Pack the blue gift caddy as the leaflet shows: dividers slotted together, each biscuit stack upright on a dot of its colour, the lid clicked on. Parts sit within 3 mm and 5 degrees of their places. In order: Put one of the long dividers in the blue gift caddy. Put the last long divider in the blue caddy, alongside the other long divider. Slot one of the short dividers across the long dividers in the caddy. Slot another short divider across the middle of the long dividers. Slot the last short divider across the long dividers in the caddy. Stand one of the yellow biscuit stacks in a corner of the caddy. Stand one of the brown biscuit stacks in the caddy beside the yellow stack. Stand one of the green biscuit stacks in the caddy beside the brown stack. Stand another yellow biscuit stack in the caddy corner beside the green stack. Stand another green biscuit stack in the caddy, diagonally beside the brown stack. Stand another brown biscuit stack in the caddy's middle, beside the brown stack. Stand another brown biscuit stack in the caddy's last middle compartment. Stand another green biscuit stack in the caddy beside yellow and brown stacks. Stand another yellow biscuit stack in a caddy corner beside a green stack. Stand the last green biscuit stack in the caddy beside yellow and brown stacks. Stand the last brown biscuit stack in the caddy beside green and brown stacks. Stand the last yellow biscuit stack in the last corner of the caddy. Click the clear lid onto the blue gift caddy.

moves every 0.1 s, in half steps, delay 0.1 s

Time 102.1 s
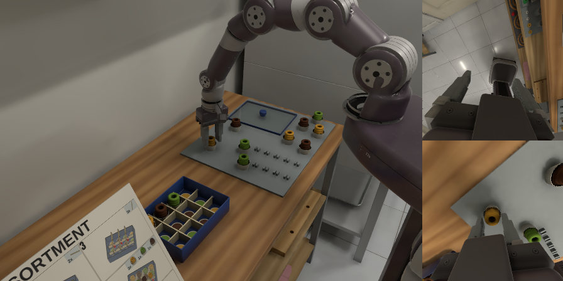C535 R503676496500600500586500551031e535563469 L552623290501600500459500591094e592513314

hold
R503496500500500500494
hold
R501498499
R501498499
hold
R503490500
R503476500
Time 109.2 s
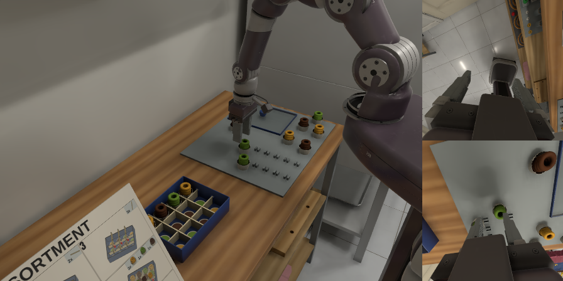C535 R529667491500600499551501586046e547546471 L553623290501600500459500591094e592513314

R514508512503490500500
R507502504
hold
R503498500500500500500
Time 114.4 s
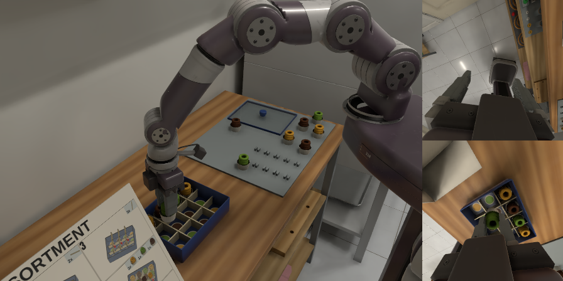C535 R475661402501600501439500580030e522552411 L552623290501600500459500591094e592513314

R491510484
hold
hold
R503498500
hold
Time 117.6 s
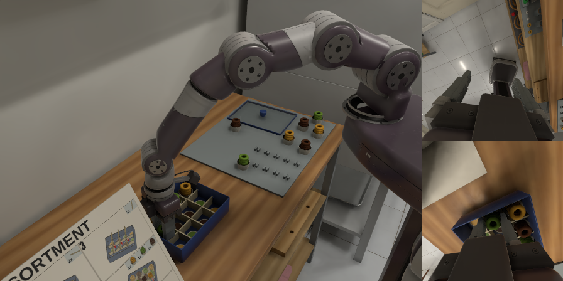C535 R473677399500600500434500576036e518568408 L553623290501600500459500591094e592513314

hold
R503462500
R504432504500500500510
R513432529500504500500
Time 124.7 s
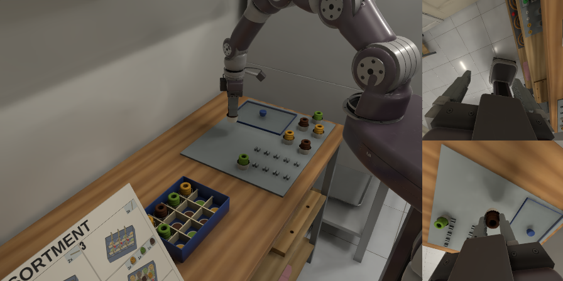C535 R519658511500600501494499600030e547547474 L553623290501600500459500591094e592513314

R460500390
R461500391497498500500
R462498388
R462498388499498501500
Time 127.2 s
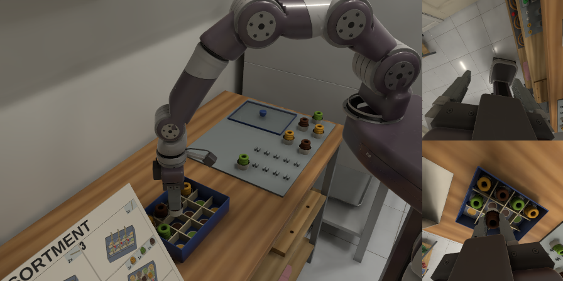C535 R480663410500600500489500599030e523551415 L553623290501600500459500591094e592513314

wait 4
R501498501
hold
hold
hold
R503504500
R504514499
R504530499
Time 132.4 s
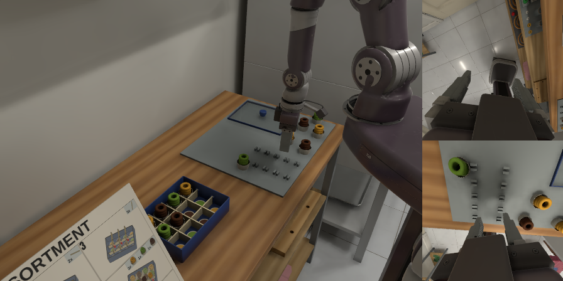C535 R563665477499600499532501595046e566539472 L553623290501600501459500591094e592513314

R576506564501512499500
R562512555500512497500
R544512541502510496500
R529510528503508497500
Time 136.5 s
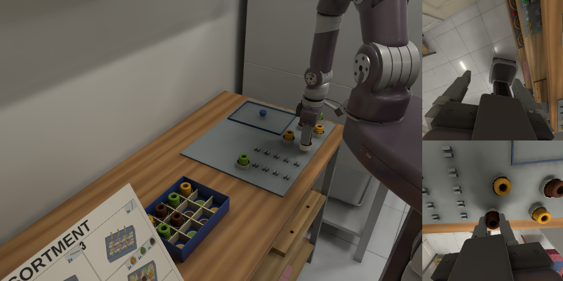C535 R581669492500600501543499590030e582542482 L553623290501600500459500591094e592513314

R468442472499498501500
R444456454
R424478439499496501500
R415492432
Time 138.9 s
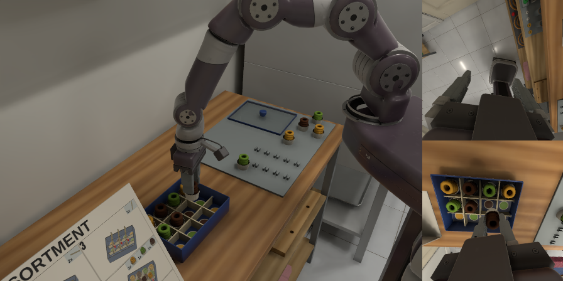C535 R489662422501600501533499595030e525546422 L552623290501600500459500591094e593513314

hold
hold
R501498499
hold
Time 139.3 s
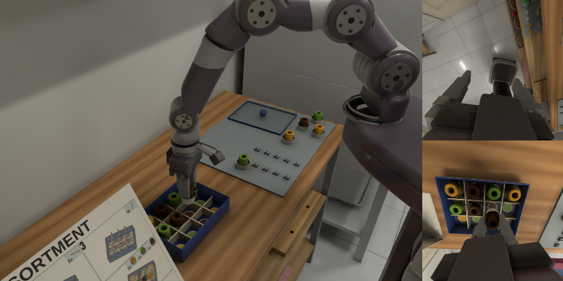C535 R487663421500600500533500595030e524547421 L553623290501600500459500591094e593513314

hold
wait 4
R503496500
hold
hold
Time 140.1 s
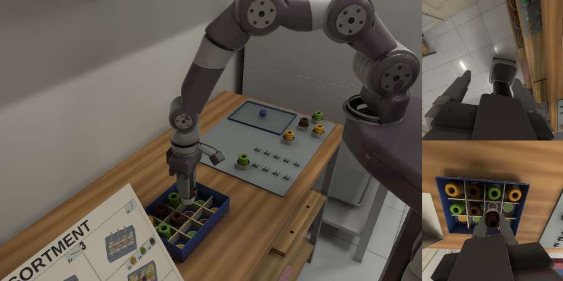C535 R487663421500600500533500595030e524547421 L553623290501600500459500591094e593513314

R501498501
hold
R503500500
R504506499
R506514497
R504528499
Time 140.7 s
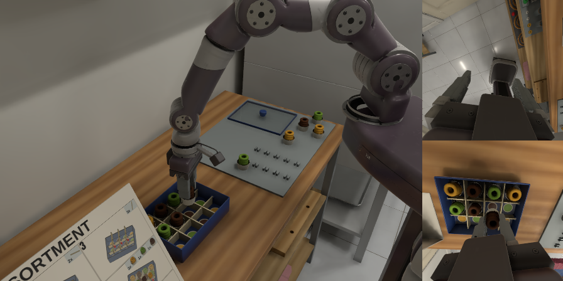C535 R487664421500600500533500595030e524548421 L553623290501600500459500591094e593513314

R503542500
R501546501
R501542501
R503534500
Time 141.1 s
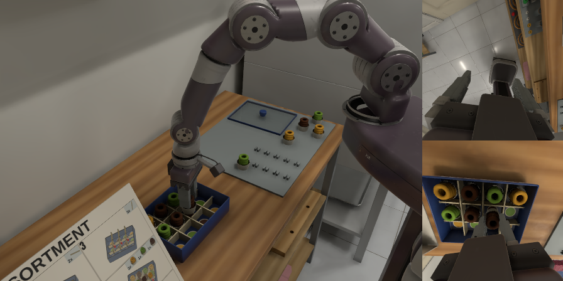C535 R487674421501600500533499595030e521556421 L552623290501600500459500591094e593513314

R503524500
hold
R503502500
hold
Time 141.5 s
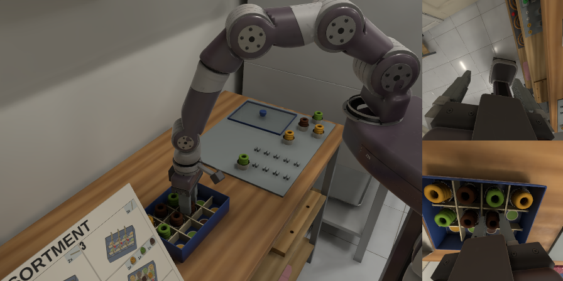C535 R487677421500600500533500595030e520559421 L553623290501600500459500591094e593513314

hold
R503502500499500501510
R503502500499500501506
hold
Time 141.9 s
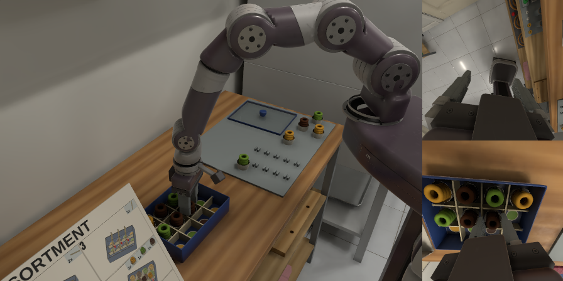C535 R487677421500600500533500595040e520559421 L553623290501600500459500591094e593513314

R501498501500500500500
R503496500
hold
hold
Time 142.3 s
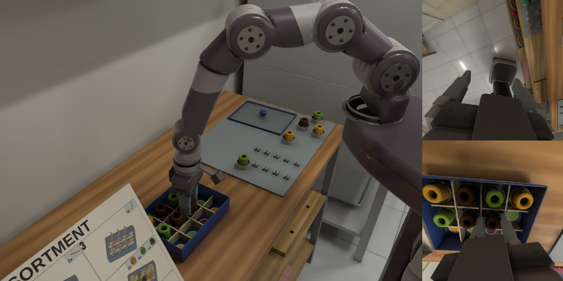C535 R487677421500600500533500595036e520559421 L553623290501600500459500591094e593513314

hold
R500466500
R504434504500498500510
R522434523500496500500
R542454548500492500500
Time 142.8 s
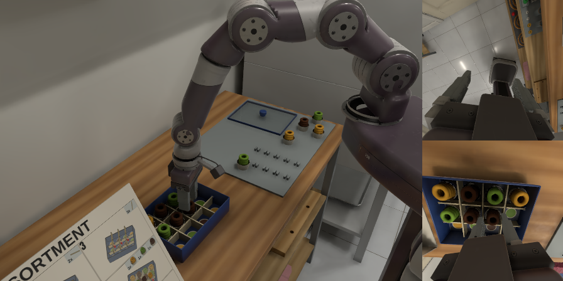C535 R488669421499600500532500595046e523550422 L552623290501600500459500591094e593513314

R557474570501490499500
R565488584501488499500
R569496589501488499500
R572500589501488499500
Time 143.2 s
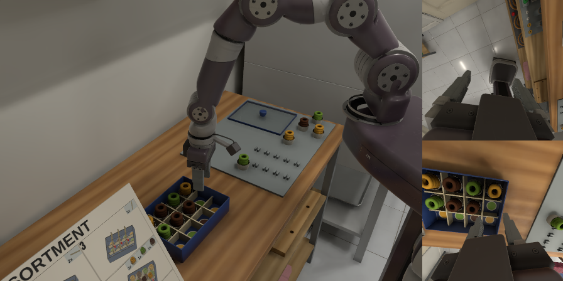C535 R498665434499600500526500597046e527545430 L553623290501600500459500591094e593513314

R573500588501486499500
R573498590501486499500
R573500590501488499500
R570504587501488499500
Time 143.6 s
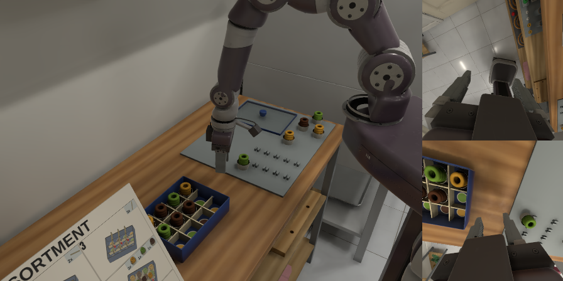C535 R514665454499600500515501599046e535541448 L553623290501600501459500591094e593513314

R564508577501486499500
R554514564501488499500
R539516545501490499500
R527512529501492499500
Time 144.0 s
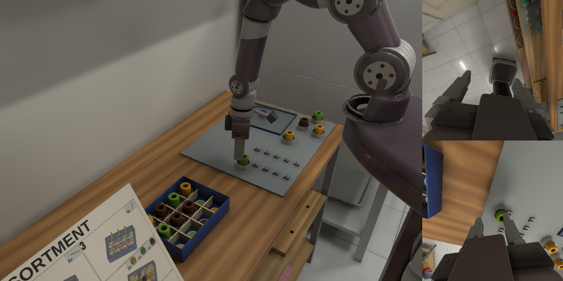C535 R525667468499600499507501600046e540543458 L553623290501600500459500591094e593513314

R516506515
hold
hold
R503498500
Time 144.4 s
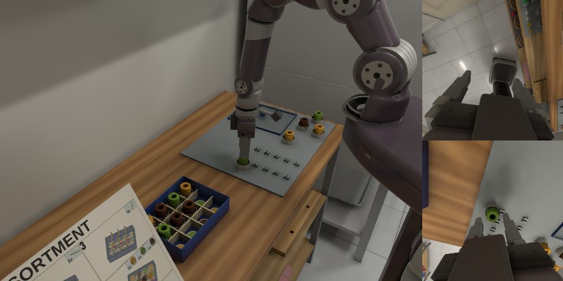C535 R528669472500600500504500600046e542544461 L552623290501600500459500591094e592513314

hold
hold
hold
hold
R501508499
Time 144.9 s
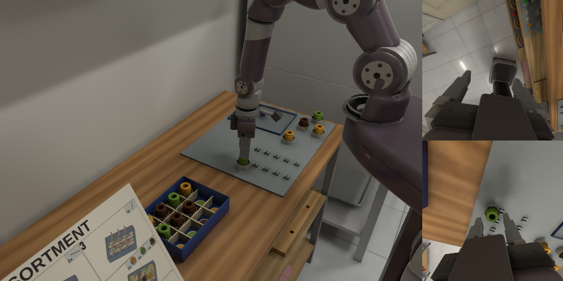C535 R528669472500600500504500600046e542544461 L552623290501600500459500591094e592513314

R503520497
R503526497
R503526500
R501520501
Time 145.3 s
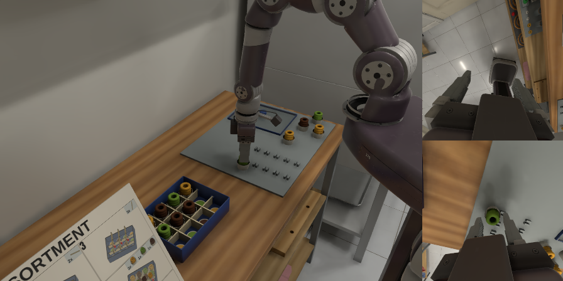C535 R528674472500600500504500600046e540549462 L552623290501600500459500591094e592513314

R503512500
R503504497
hold
hold
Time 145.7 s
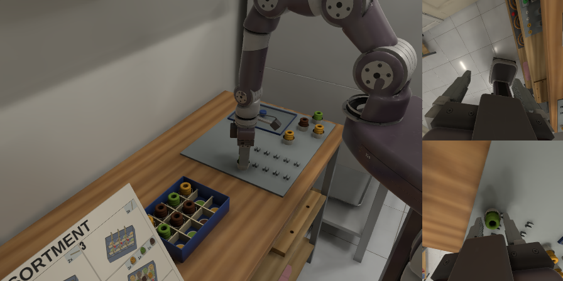C535 R528676472500600500504500600046e540551463 L552623290501600500459500591094e592513314

R503498500501500501480
hold
R503498500500500500500
hold
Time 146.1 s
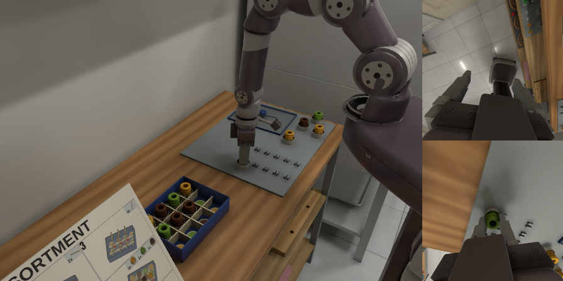C535 R528676472500600500504500600031e540551463 L552623290501600500459500591094e592513314

hold
R501498499500500500494
hold
hold
hold
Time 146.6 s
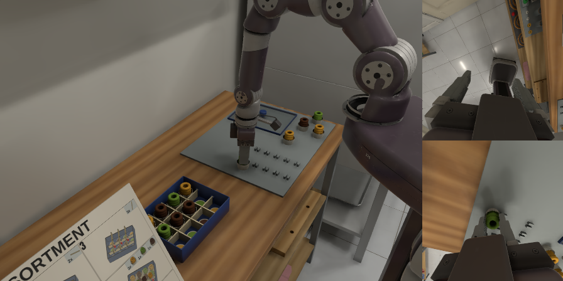C535 R528676472500600500504500600030e539551463 L552623290501600500459500591094e592513314

R503464500
R500430497500498500500
R489418483500488500500
R474430464500478500500
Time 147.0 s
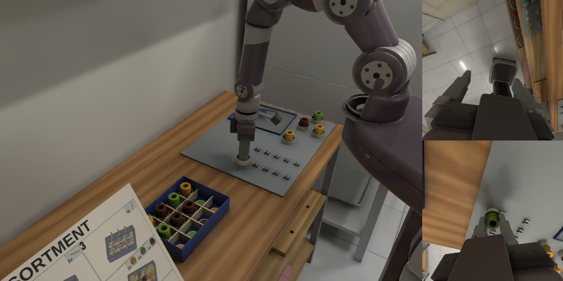C535 R527667472500600500503500600030e542541459 L552623290501600500459500591094e592513314

R453454440500468500500
R436476420499462499500
R430490410499460499500
R428496408499460501500
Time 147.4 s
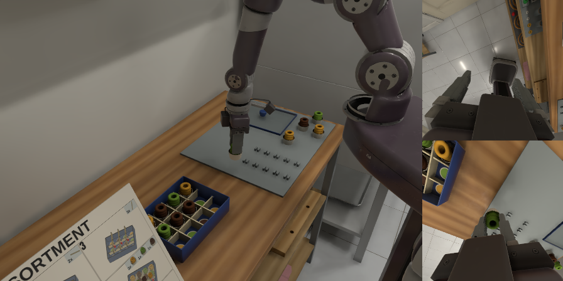C535 R519659461500600501483499598030e539537450 L553623290501600500459500591094e592513314

R430500410497460503500
R434504411499460501500
R439508420499460501500
R449514433499460501500
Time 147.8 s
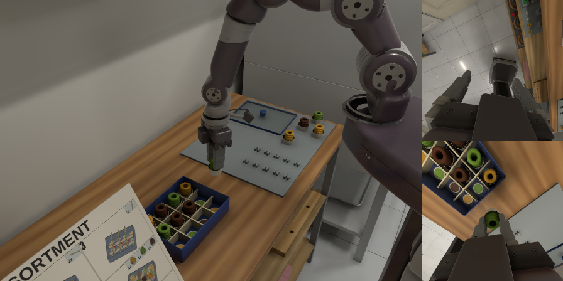C535 R502660441500600501452499588030e530540433 L553623290501600500459500591094e593513314

R464516452499468501500
R477514469499476501500
R491506484499486501500
R497500494
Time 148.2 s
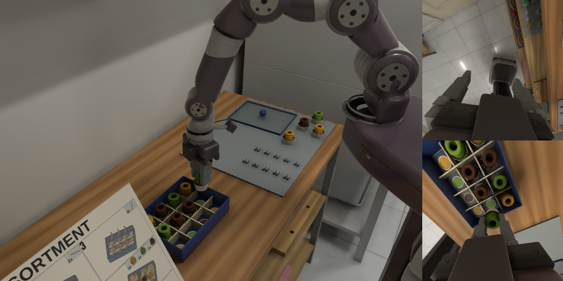C535 R494663432500600500435500576030e527544428 L552623290501600500459500591094e593513314

hold
hold
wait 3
R503504497
R504514496
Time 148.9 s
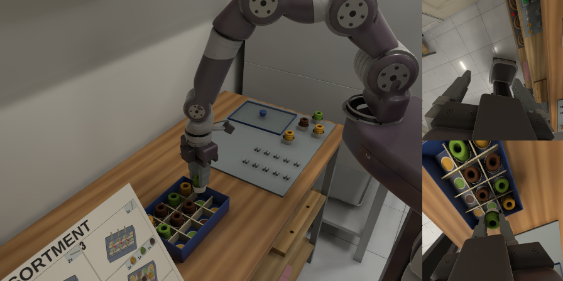C535 R494663432500600500434500575030e527544428 L553623290501600500459500591094e593513314

R504530496
R503542497
R503546500
R501542501
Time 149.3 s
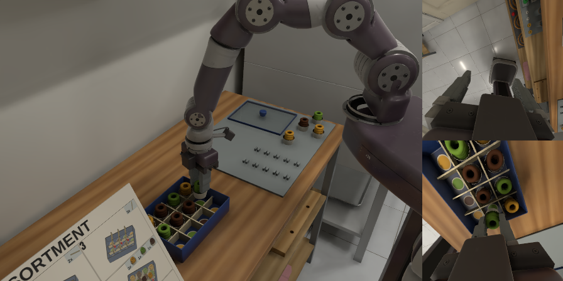C535 R495671431500600500434500575030e524552428 L553623290501600500459500591094e593513314

R504534502
R503524500
hold
R501502499
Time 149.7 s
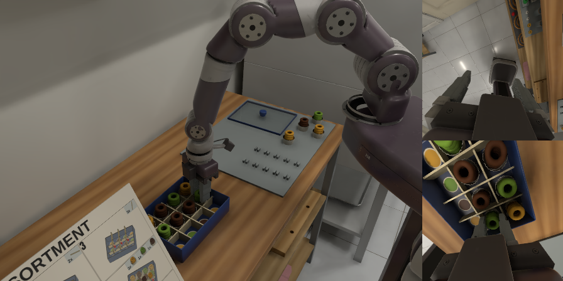C535 R495677431500600500434500575030e522556428 L553623290501600500459500591094e593513314

hold
hold
R503502500500500500510
R503502500500500500506
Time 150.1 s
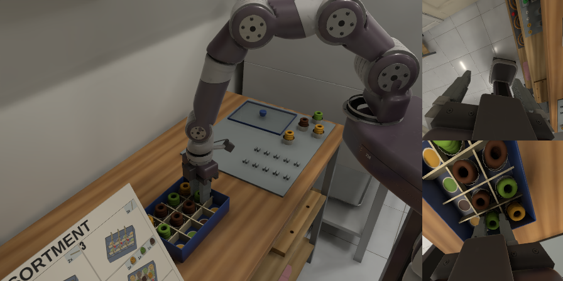C535 R495677431500600500434500575035e522556428 L553623290501600500459500591094e593513314

hold
hold
hold
hold
hold
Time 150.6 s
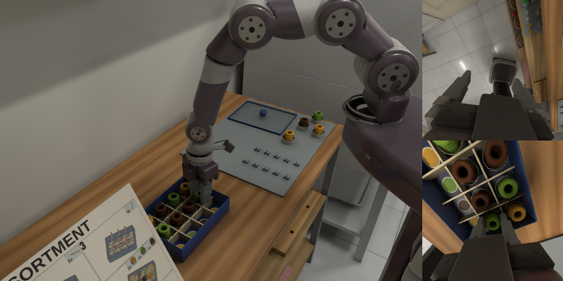C535 R495678431500600500434500575036e522557428 L553623290501600500459500591094e593513314

R501464499
R504434502500500500510
R522434521
R545454543500502500500
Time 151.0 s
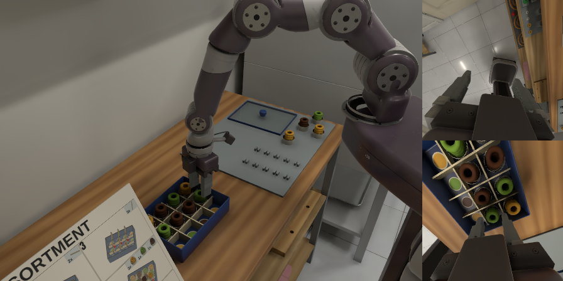C535 R496668433500600500434499575046e526548429 L552623290501600500459500591094e593513314

R563474562
R572488572500504500500
R576496576
R579498576500504497500
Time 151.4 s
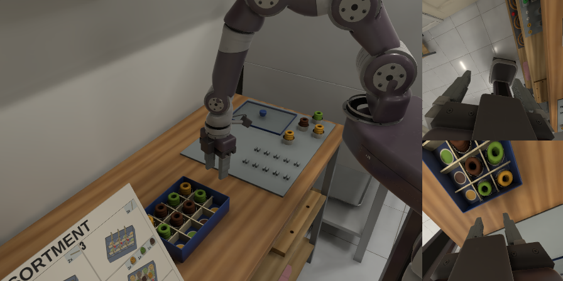C535 R510665446499600500436500577046e532542440 L553623290501600500459500591094e593513314

R579500576
R581500578501502499500
R581498578503502500500
R581498578501504499500
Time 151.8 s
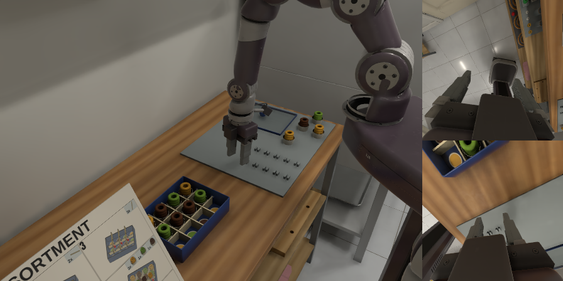C535 R524665460500600499437500578046e538540450 L553623290501600500459500591094e593513314

R579498576501504499500
R579498576
R581498578501502499500
R581498578501504499500
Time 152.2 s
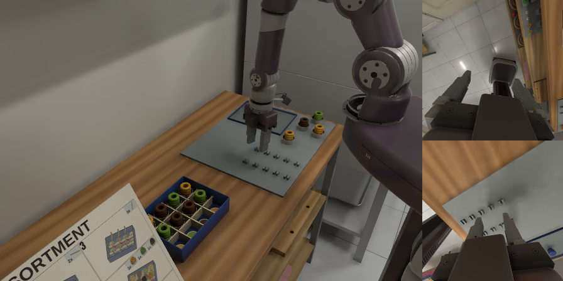C535 R542665478500600500439500579046e552540468 L552623290501600500459500591094e592513314

R581498578
R581498578501504499500
R581502578
R579504576501502499500
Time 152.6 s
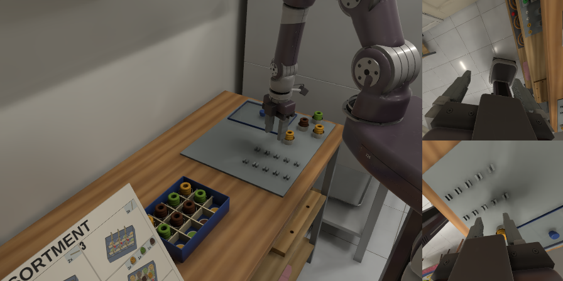C535 R558665494500600499441500581046e566541479 L553623290501600500459500591094e592513314

R571508568501502499500
R559512554501504499500
R542514540
R527512526
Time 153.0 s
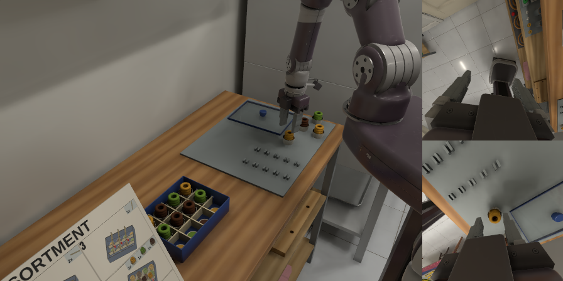C535 R569667505500600499442500582046e574543485 L553623290501600500459500591094e592513314

R517508512
hold
hold
hold
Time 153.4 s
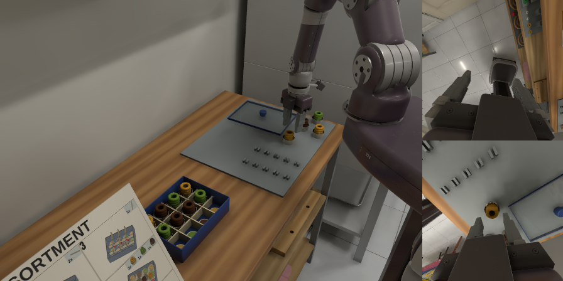C535 R572669508500600500442500582046e577546487 L553623290501600500459500591094e592513314

hold
hold
R500498497
hold
R500498497
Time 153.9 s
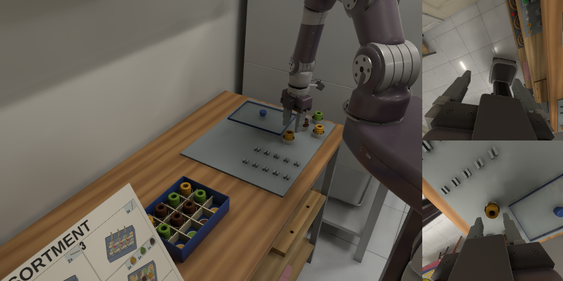C535 R572669507500600500442500582046e577546487 L553623290501600500459500591094e592513314

hold
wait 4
R500508497
R500518497
R500526497
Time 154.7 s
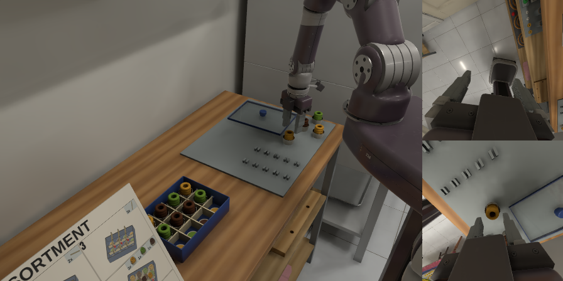C535 R572670507500600500442500582046e576546487 L553623290501600500459500591094e592513314

R500526500
R500520500
R501512499
R501504499
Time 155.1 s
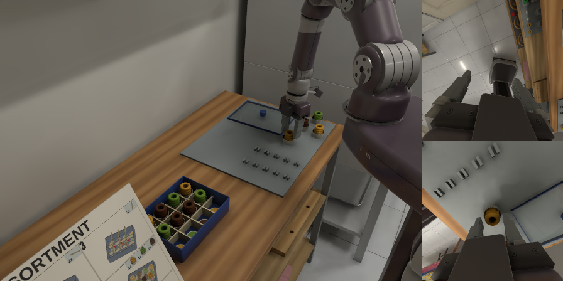C535 R572676507500600500442500582046e576551489 L553623290501600500459500591094e592513314

hold
hold
R501498499501500501480
hold
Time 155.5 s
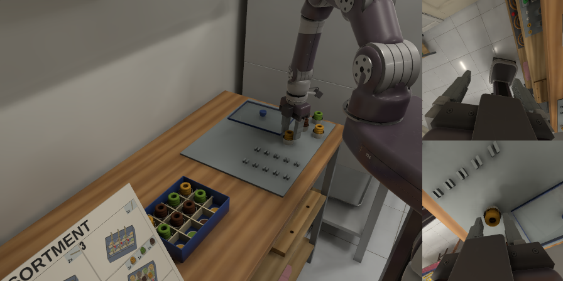C535 R572676507500600500442500582041e576552489 L553623290501600500459500591094e592513314

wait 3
R501498499500500500494
hold
hold
R501464499
R499430496
